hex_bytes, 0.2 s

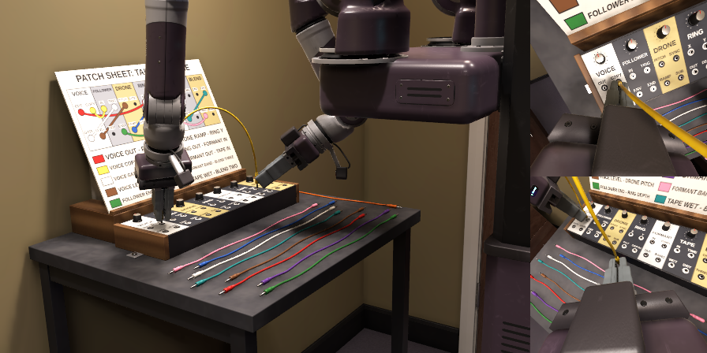R -12 301 1215, -80 60 2, 2 0 100, 6. L -205 336 1122, -14 93 35, 93 0 37, 6. Base. Camera 409, -1 24 97, 100 3 0

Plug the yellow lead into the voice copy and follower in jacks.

800800800800800800FFF7F280080580B864806FFF800800800
